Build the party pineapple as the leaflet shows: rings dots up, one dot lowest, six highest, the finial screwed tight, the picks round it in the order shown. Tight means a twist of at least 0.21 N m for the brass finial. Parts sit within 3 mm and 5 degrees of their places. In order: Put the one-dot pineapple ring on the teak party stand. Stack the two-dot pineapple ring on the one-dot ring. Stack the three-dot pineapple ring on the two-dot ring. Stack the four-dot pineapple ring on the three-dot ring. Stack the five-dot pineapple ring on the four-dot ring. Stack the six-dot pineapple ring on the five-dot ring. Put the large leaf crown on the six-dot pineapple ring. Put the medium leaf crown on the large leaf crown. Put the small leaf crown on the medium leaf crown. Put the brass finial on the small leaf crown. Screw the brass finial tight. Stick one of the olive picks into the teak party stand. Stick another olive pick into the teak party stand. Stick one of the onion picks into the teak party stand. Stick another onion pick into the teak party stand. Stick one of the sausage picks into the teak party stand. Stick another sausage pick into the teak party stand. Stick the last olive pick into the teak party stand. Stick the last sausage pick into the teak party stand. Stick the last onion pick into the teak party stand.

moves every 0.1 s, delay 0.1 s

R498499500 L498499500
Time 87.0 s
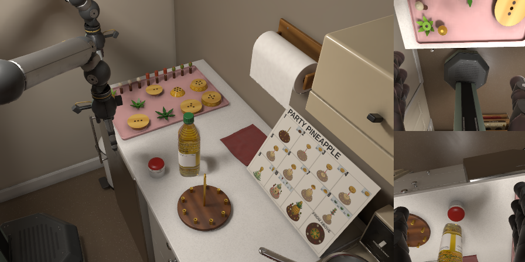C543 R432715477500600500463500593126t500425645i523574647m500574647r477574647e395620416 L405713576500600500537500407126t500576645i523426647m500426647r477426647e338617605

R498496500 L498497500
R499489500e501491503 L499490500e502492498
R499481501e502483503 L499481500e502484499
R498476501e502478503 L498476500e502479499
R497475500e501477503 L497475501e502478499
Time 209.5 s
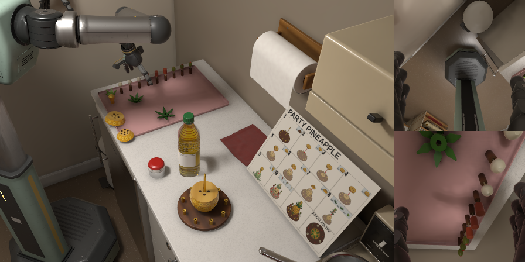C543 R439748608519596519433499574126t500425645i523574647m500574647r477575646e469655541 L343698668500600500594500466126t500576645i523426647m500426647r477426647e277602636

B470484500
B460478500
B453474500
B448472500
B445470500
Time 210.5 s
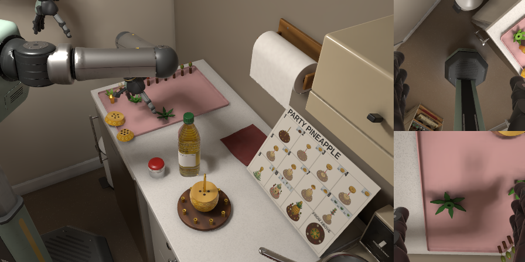C543 R448747556519596519433499574126t500425645i523574647m500574647r477575646e477655492 L351698616500600500594500466126t500576645i523426647m500426647r477426647e285603587

B490495500
hold
hold
hold
hold
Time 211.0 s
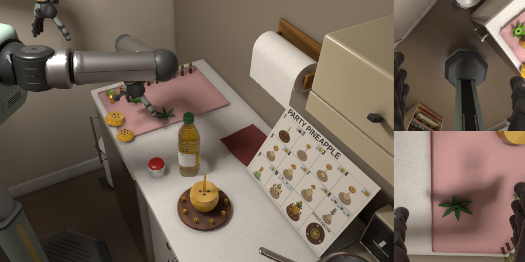C543 R448748554519596518433499574126t500425645i523574647m500574647r477575646e478655486 L351699614500600499594500466126t500576645i523426647m500426647r477426647e286603581

hold
hold
hold
hold
hold
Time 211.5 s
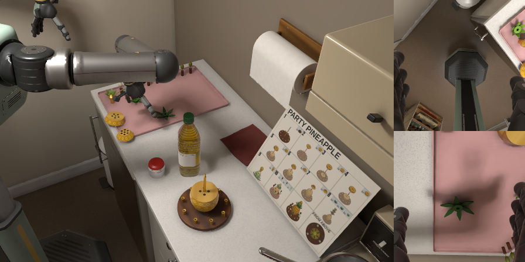C543 R448747552519596519433499574126t500425645i523574647m500574647r477575646e478655485 L351698612500600500594500466126t500576645i523426647m500426647r477426647e286602581

R497499500499493500500t500502500i500498500m500499500r500498500
R495499499499485499500t500506500i500495500m500495500r500495500
R493499499499477499500t500509500i500492500m500492500r500492500
R492500499498471499500t500510500i500491500m500490500r500490500
R491500500498468499500i500501500m500497500r500496500
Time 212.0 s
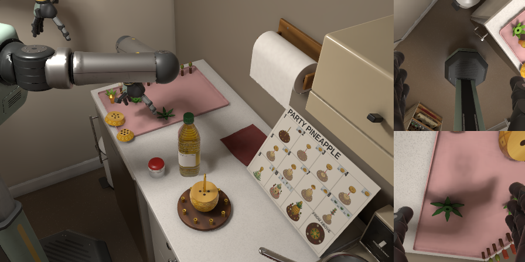C543 R446748553515597521416501555117t500432645i523567647m500567647r477567647e478655483 L351698612500600500594500466126t500576645i523426647m500426647r477426647e286602581

R491500501498468500500t500505502i500498501m500499501r500498501
R491500502497467500500t500496500i500499500m500500499r500499500
R491500502497467499500t500499500i500496500m500497500r500496500e500497502
R490500501498467499500t500502499i500497499m500498499e500495503
R490500501498468499500t500504499i500497499m500497499r500497499
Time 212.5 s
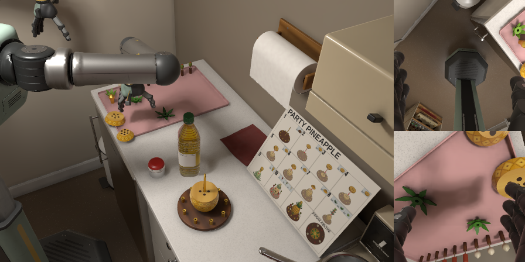C543 R442748554502598522400503496110t500435646i523563647m500563647r477561647e479654480 L351698612500600500594500466126t500576645i523426647m500426647r477426647e286602581

R491500501498468499500t500502500i500500499m500499500r500499500
R491500502498467500500t500512502i500494501m500494501r500494501
R491500502498468500500t500499500i500499500m500499500r500501500
R491500502497467499500t500501500i500498500m500499500r500499500
R490500501497467499500t500497499i500501500r500502500
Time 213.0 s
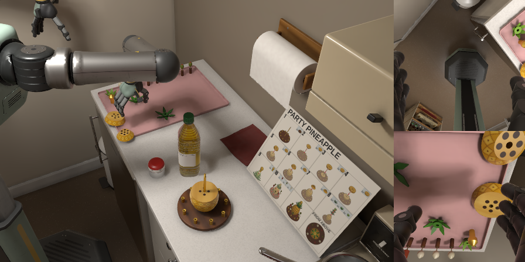C543 R437749555491598515421502439100t500441646i523559647m500558647r477558647e479653483 L351698612500600500594500466126t500576645i523426647m500426647r477426647e286602581

R490500501498468499500r500501500
R490500501498468499500e495497519
R491500501498468498500e494494522
R490500502499468498500
R490500502500468499500
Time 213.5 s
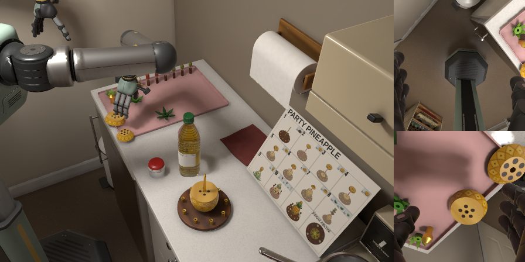C543 R432750556487599504471500404102t500439645i523560647m500559647r477559647e476652492 L351698612500600500594500466126t500576645i523426647m500426647r477426647e286602581

R490500501501467499500
R490500500502467498500
R490500501502468498500
R490500501502468498500
R490500501502468498500
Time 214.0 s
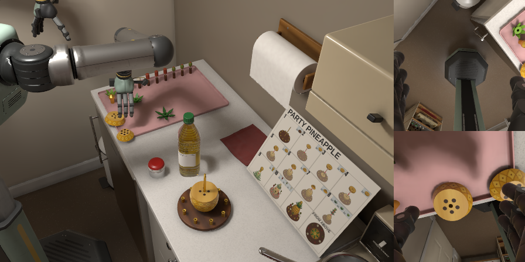C543 R427750557489599499531503405102t500439645i523560647m500559647r477559647e474651500 L351698612500600500594500466126t500576645i523426647m500426647r477426647e286602581

R490500501502467498500
R490500501502467498500e492493517
R490500501502468498500e492494516
R490500501502468498500
R490501500502468498500
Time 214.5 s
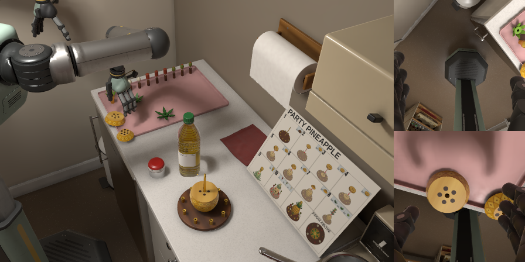C543 R423751558493600497580504441102t500439645i523560647m500559647r477559647e470649507 L351698612500600500594500466126t500576645i523426647m500426647r477426647e286602581

R490500501502468498500
R490500501502468499500
R491500501502468499500
R491501500502468498500
R491503500502469498500e492495512
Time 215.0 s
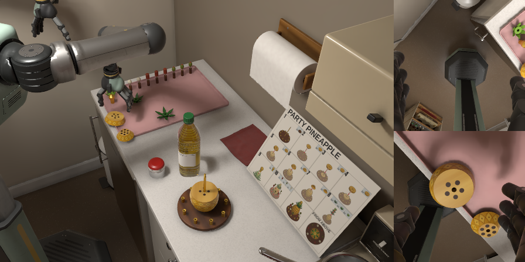C543 R418751559498600498600502498102t500439645i523560647m500559647r477559647e467648512 L351698612500600500594500466126t500576645i523426647m500426647r477426647e286602581

R492507500502473498500
R494513501501483499500
R497517499500492500500
R499511499
R500503499
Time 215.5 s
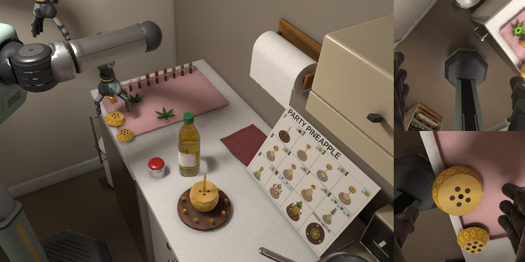C543 R415758559500600499595500532102t500439645i523560647m500559647r477559647e464648517 L351698612500600500594500466126t500576645i523426647m500426647r477426647e286602581

hold
hold
hold
L499499499
R499503499
R498510499
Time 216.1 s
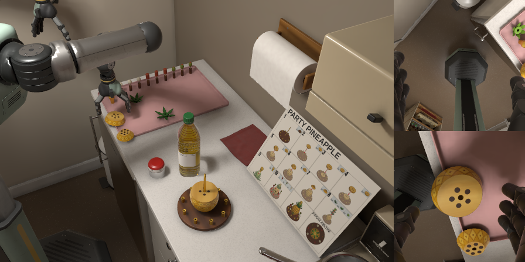C543 R415758559500600500595500532102t500439645i523560647m500559647r477559647e464649517 L351698612500600500594500466126t500576645i523426647m500426647r477426647e286602581

R498517498
R498520498
R498519499
R498514499
R499509499
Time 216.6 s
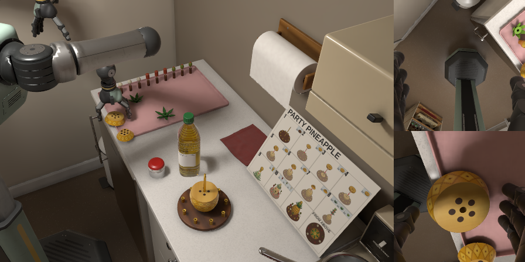C543 R415767559500600499595500532102t500439645i523560647m500559647r477559647e462654518 L351698612500600500594500466126t500576645i523426647m500426647r477426647e286602581

hold
hold
hold
R500499499t500504500i500497500m500498500r500498500
Rt500507500i500494500m500494500r500495500
Rt500510500i500491500m500491500r500491500
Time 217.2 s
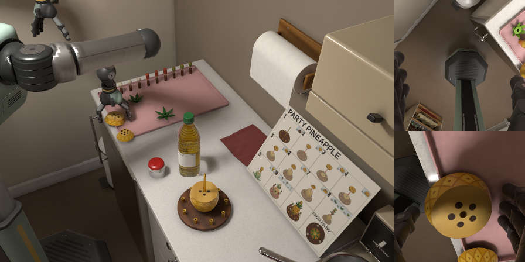C543 R415769559500600500595500532099t500441645i523558647m500558647r477558647e462656519 L351698612500600500594500466126t500576645i523426647m500426647r477426647e286602581

Rt500510500i500489500m500489500r500489500
Ri500489500m500489500r500489500
Rt500506500i500489500m500489500r500490500
Rt500493500i500489500m500501500r500489500
Rt500497500i500501500m500499500r500501500
